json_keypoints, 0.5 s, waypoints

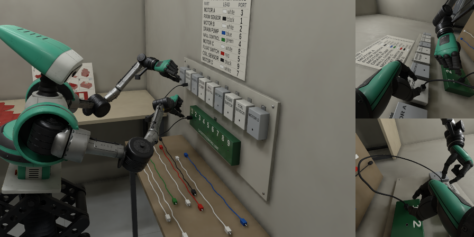R 635 191 1003, 73 22 -65, 2 94 35, 12, tips 15 28 124, 15 65 125, 6 44 66, -10 42 59, -22 40 53. L 651 282 1147, 74 -34 -59, 0 87 -50, 10, tips 14 -30 124, 16 -65 125, 7 -45 63, -10 -42 57, -22 -42 51. Base. Camera 143 -1232 1522, 30 89 -34, 95 -32 1
{"right": {"points": [548.1, 164.0, 1080.6, 635.0, 175.8, 997.3, 635.8, 205.6, 1008.4], "thumb": [15.0, 28.2, 124.1], "index": [15.3, 65.4, 125.2], "middle": [6.4, 44.4, 65.6], "ring": [-9.9, 42.4, 58.9], "little": [-21.7, 39.9, 53.3]}, "left": {"points": [562.7, 323.1, 1217.0, 651.0, 295.3, 1139.2, 650.9, 269.3, 1154.1], "thumb": [14.2, -30.1, 124.1], "index": [15.6, -65.2, 125.3], "middle": [6.6, -45.0, 63.1], "ring": [-10.0, -42.0, 56.5], "little": [-22.0, -41.6, 51.1]}, "base": [0.0, 0.0, 0.000]}

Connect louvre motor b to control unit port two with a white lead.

{"right": {"points": [402.8, 123.8, 1099.2, 503.4, 152.2, 1038.2, 501.7, 178.6, 1055.9], "thumb": [15.1, 27.8, 124.1], "index": [14.6, 65.7, 125.7], "middle": [6.5, 43.5, 74.0], "ring": [-9.7, 39.5, 65.6], "little": [-21.1, 38.8, 59.6]}, "left": {"points": [485.6, 270.5, 1245.8, 581.6, 259.6, 1173.0, 585.4, 232.8, 1188.6], "thumb": [15.1, -28.1, 124.1], "index": [15.6, -65.4, 125.3], "middle": [6.7, -43.2, 71.4], "ring": [-9.9, -40.9, 63.9], "little": [-20.6, -38.1, 57.7]}, "base": [0.1, 0.0, 0.000]}
